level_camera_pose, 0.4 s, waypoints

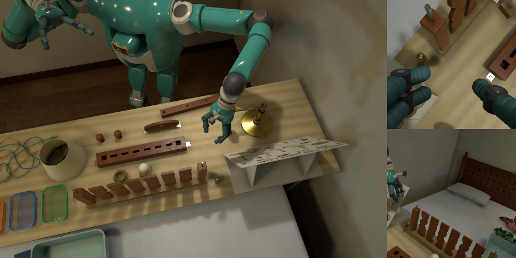R -404 672 647, 64 7 -76, -71 -32 -63, 126, tips 0 -75 146, 12 74 147, -12 74 147. L 73 943 427, -24 91 -32, -76 3 65, 42, tips 0 30 146, 12 -29 147, -12 -28 147. Base. Camera 1217, 0 90 43, 100 0 0
R399668412564507424429468437126t500500500i500500500m500500500 L518736357476591468424503565042t500500500i500500500m500500500 B500500500

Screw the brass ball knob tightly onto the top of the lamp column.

L518736357476591467424503565042i500499500 B496517468
